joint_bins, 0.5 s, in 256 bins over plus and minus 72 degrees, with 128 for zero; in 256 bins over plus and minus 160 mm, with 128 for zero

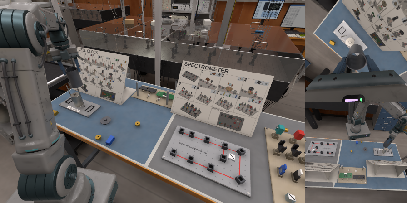R joints -13 20 17 83 -6 78 -8, 523 215 250, 0 0 -100, 61 -80 0, 58. Torso joints 494. Base. Camera -78 -333 595, 77 16 -62, 19 -98 -1

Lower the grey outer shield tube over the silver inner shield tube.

122 134 129 131 126 119 135 116 128 128 128 128
